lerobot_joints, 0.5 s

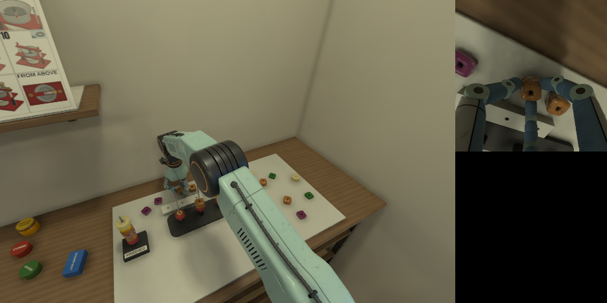R joints -9 59 53 -1 63 103, 659 108 37, 0 0 -100, -6 -100 0, 29, tips 0 -23 146, 19 11 146, -19 11 146. Torso joints 309. Base. Camera 47 172 695, 71 -35 -61, -44 -90 0
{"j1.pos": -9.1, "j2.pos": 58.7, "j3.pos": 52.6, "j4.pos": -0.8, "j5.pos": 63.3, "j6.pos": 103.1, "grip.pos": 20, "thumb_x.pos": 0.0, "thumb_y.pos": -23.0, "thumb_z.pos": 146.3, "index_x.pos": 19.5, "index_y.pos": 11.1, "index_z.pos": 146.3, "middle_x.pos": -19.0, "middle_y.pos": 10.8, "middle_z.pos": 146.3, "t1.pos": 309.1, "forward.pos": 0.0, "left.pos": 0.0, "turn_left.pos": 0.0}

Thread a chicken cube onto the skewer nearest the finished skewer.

{"j1.pos": -9.7, "j2.pos": 52.0, "j3.pos": 57.9, "j4.pos": -0.9, "j5.pos": 64.7, "j6.pos": 107.8, "grip.pos": 10, "thumb_x.pos": 0.0, "thumb_y.pos": -15.0, "thumb_z.pos": 143.0, "index_x.pos": 8.4, "index_y.pos": 4.8, "index_z.pos": 141.1, "middle_x.pos": -7.9, "middle_y.pos": 4.6, "middle_z.pos": 141.0, "t1.pos": 309.2, "forward.pos": -0.2, "left.pos": 0.0, "turn_left.pos": 0.0}
